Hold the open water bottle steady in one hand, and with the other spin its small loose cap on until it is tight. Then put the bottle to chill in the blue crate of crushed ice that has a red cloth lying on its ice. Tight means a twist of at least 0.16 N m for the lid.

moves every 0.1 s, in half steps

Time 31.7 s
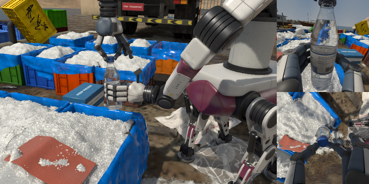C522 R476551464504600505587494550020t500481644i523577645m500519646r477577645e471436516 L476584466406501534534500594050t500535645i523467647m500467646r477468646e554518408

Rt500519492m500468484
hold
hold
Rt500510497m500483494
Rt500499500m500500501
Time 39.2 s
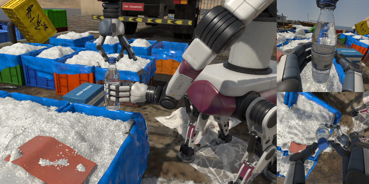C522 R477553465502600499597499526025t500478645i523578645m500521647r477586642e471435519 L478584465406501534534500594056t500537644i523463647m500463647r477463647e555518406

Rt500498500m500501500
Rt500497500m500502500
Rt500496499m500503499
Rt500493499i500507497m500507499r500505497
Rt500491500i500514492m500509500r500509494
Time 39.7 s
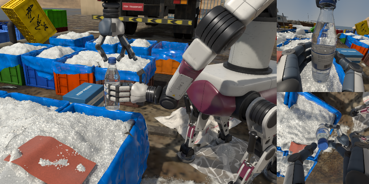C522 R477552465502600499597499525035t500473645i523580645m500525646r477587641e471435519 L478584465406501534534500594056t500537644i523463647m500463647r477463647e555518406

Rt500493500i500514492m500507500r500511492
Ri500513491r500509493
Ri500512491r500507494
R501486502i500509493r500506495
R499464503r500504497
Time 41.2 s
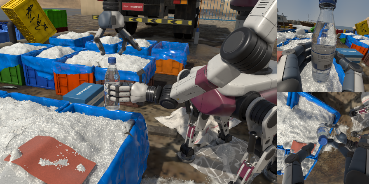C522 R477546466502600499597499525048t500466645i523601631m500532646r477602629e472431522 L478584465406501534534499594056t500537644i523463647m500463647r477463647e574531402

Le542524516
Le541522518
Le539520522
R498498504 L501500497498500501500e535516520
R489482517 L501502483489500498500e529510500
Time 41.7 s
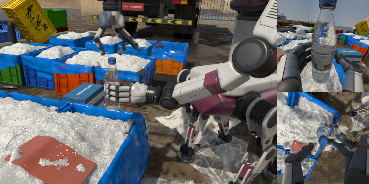C522 R477546466502600499597499525048t500466645i523601631m500532646r477602629e472431522 L478584464406500534534500594056t500537644i523463647m500463647r477463647e584536407

R479470533 L498504465479500494500e526506478
R469474544 L496502455471500493500
R467486551 L496506455465502490500
R467492548 L494506451458504487500
R473492539 L494506451453506483500
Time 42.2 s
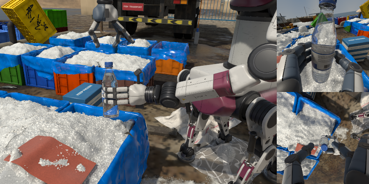C522 R469541477502600498597499525048t500466645i523601631m500532646r477602629e474429536 L477587453407518533536523590056t500537644i523463647m500463647r477463647e592538401

R479494530 L496508450448510484500
R485496524 L496512450443516483500e544516581
R492498513 L496518447442518481500e516506568
L496524447443518480500e494500530
R500500500 L496526455445522479500e475494483
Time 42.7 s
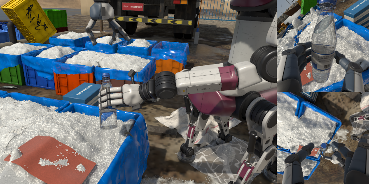C522 R466540482502600498597499525048t500466645i523601631m500532646r477602629e475429541 L476591441416545530552553567056t500537644i523463647m500463647r477463647e600541414

L494526458447524478500e459490446
L492526459450528478500e445480421
L493532461451530477500e434468412
L493536461453534476500e424458421
L496540462455536475500e416452435
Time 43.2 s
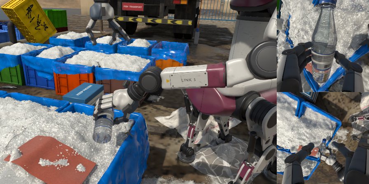C522 R466540482502600499597499525048t500466645i523601631m500532646r477602629e475429541 L475601430436575519577561517056t500537644i523463647m500463647r477463647e585534396

L496544462459538474500
L496548462463536474500
L496554472470532477500
L495558482478528481500
L498556489488516489500
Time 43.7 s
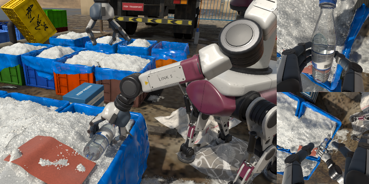C522 R466540482502600499597499525048t500466645i523601631m500532646r477602629e475429541 L474616421458590510587543475056t500537644i523463647m500463647r477463647e564524397

L499548496
L503538501
L500526500
L500516500
L503514501499500498500
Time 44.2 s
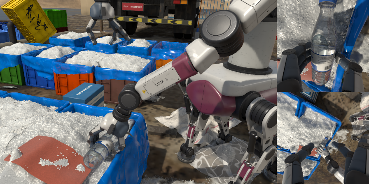C522 R466540482502600499597499525048t500466645i523601631m500532646r477602629e475429541 L474625421459591510587542472054t500536644i523464647m500464647r477464646e557520408

Lt500479496i500513497m500513497
hold
hold
hold
Lt500489498i500506499m500506499r500506499
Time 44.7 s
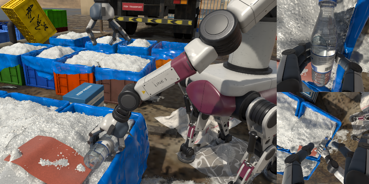C522 R466540482502600499597499525048t500466645i523601631m500532646r477602629e475429541 L474625421460591509587541472053t500536644i523465646m500465646r477465646e557520409

Lt500499500i500500501m500500501r500499500
Lt500501500i500498500m500498500r500498500
Lt500502500i500498500m500498500r500497500
Lt500503500i500497500m500497500r500496500
Lt500508500i500493500m500493500r500493500
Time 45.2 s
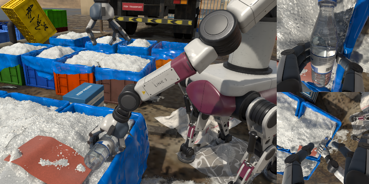C522 R466540482502600499597499525048t500466645i523601631m500532646r477602629e475429541 L474625421460591509587541472059t500539645i523462646m500463646r477462646e557520409

Lt500512500i500491500m500491500r500491500
Lt500513500
Lt500513500
Lt500513499i500498500m500498500
R500500500 Lt500513499
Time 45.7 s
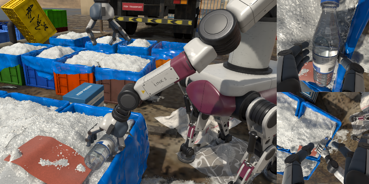C522 R466540482502600499597499525048t500466645i523601631m500532646r477602629e475429541 L473625421459591509586541472073t500544645i523454646m500454646r477454646e557520410

Lt500514498
hold
Lt500514498
L511496495t500514498
L516478495t500515498
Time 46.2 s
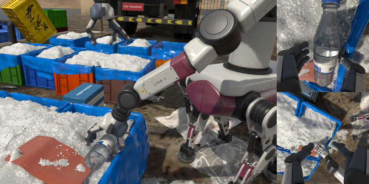C522 R466540482502600499597499525048t500466645i523601631m500532646r477602629e475429541 L473624421459591510586542472075t500546645i523453646m500454646r477453646e558520408

L523458492t500514499e556526418
L529440493e561520414
L536430493t500508499e562514416
L544424495t500494500e561506421
L553428496t500490501e560504431
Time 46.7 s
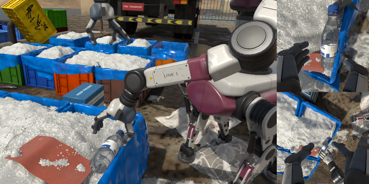C522 R466540482502600499597499525048t500466645i523601631m500532646r477602629e475429541 L481608420460591509587541472087t500558644i523453646m500454646r477453646e572525386

L554438498
L547452498
L537462497
L524474501
L512490499t500499500
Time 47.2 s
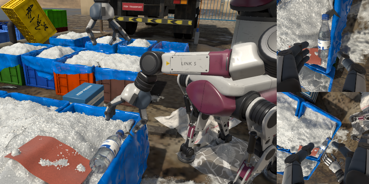C522 R466540482502600499597499525048t500466645i523601631m500532646r477602629e475429541 L491596419460591509587541472079t500550645i523453646m500454646r477453646e582524375

L503498501
hold
hold
hold
hold
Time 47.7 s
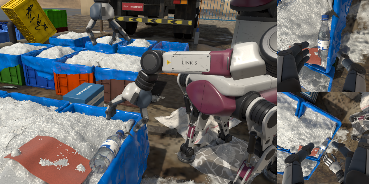C522 R466540482502600499597499525048t500466645i523601631m500532646r477602629e475429541 L492596419460591509587541472078t500549645i523453646m500454646r477453646e582524375

hold
hold
hold
hold
hold
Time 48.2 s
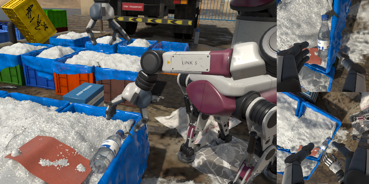C522 R466540482502600499597499525048t500466645i523601631m500532646r477602629e475429541 L492596419460591509587541472078t500549645i523453646m500454646r477453646e582524375

hold
hold
hold
hold
hold
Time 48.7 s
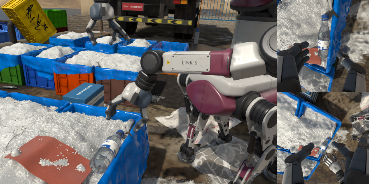C522 R466540482502600499597499525048t500466645i523601631m500532646r477602629e475429541 L492596419460591509587541472078t500549645i523453646m500454646r477453646e582524375

done
